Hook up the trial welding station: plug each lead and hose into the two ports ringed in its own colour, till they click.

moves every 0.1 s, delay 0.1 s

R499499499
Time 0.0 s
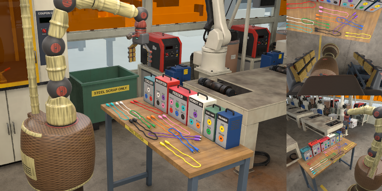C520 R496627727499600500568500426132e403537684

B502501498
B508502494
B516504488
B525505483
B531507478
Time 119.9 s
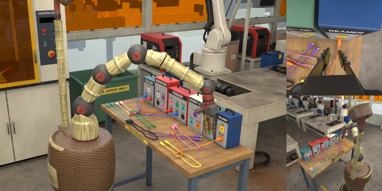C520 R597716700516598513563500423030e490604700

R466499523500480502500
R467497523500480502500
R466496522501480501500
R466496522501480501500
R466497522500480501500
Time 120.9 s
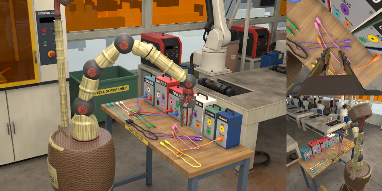C520 R564715722500598519598503482030e473592708

R470497519500483501500
R474497516500486501500
R482498511500490501500
R488498507500493501500
R495498503
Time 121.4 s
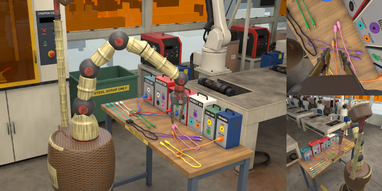C520 R550714732494598518599504510030e466589711

R498498501
hold
hold
R495512515496499499483
R491526529492499499500
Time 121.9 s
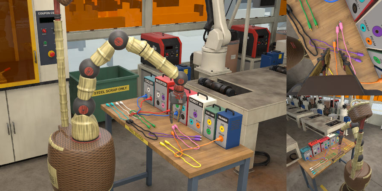C520 R549714733493598517599505513030e465589712

R488535539490498499500
R489533536491498498500
R491531526494499498500
R494528514497500499500
R497525505
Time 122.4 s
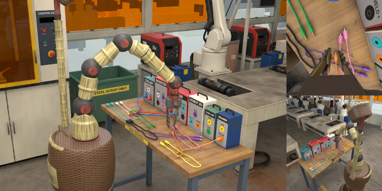C520 R545732749495600502599505515017e470594723

R499521501501500500513
R502512500
R503503499
R502498500500500499500
R500498499
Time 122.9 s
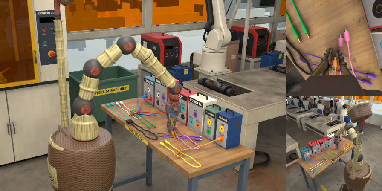C520 R545739749495600503599505515013e475598725

R501499492
R502499484
R502498480
R502498480
R502498480
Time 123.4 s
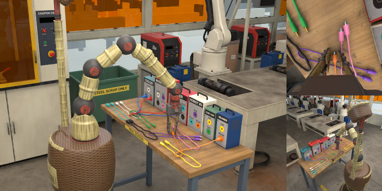C520 R546739744495600503599504515026e475598723

R502499482
R501499488
hold
hold
hold
